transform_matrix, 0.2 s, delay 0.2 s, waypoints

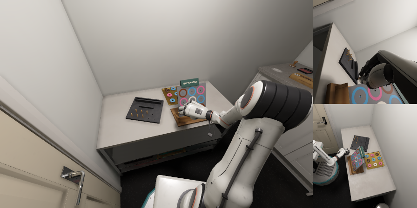R 611 51 146, 58 40 -71, 1 87 50, 0, tips 22 56 177, 34 75 178, 9 76 178, -14 58 85, -30 57 77. Base. Head 8 45. Camera 23 167 799, 71 10 -70, 13 -99 0
matrix: -0.815 0.013 0.580 0.611 0.297 0.868 0.398 0.051 -0.498 0.496 -0.711 0.146; gripper: 0.000; thumb: 0.022 0.056 0.177; index: 0.034 0.075 0.178; middle: 0.009 0.076 0.178; ring: -0.014 0.058 0.085; little: -0.030 0.057 0.077
base: 0.000 0.000 0.000
head: 0.135 0.777

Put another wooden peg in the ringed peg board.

matrix: -0.717 -0.005 0.697 0.612 0.357 0.856 0.374 0.022 -0.599 0.517 -0.612 0.145; thumb: 0.022 0.060 0.176; index: 0.033 0.072 0.177; middle: 0.009 0.073 0.177
base: 0.001 0.000 0.000
